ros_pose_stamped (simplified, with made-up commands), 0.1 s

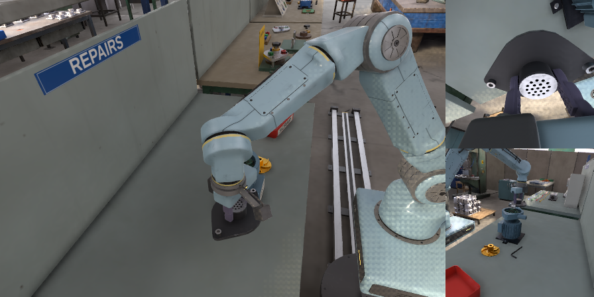R 510 263 172, 0 1 -100, -33 -94 -1, 46. Camera 388 629 648, 26 -75 -61, -96 -29 -6
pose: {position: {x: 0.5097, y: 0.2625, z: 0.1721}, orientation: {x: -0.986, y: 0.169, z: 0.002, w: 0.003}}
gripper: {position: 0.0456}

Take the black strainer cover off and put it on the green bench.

pose: {position: {x: 0.5091, y: 0.2710, z: 0.1241}, orientation: {x: -0.978, y: 0.208, z: 0.002, w: 0.003}}
gripper: {position: 0.0296}
